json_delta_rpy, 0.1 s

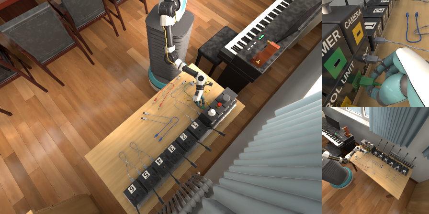R 528 -572 50, 64 -26 -72, -36 -93 2, 4, tips 16 34 124, 17 61 125, 7 45 63, -10 43 56, -22 42 51. Base. Camera 423 -1104 1199, -15 31 -94, 90 44 0

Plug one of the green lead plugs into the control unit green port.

{"arm": {"position": {"x": -0.1, "y": 0.6, "z": 0.0}, "rotation": {"roll": 0.3, "pitch": 0.1, "yaw": 0.0}, "grip": 0.00}}
